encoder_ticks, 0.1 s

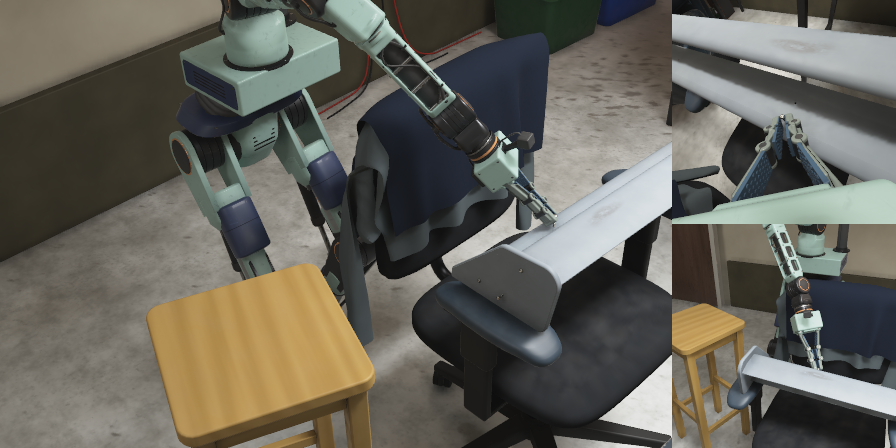R joints 19 66 37 101 20 -11 -70, 642 201 753, 49 41 -77, 64 -77 -1, 7. Torso joints 340. Camera 1449 -929 1757, -64 49 -59, 65 75 -8
2259,2798,2469,3197,2273,1922,1254,7,340

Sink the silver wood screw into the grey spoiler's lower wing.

2259,2800,2467,3197,2272,1923,1254,0,340
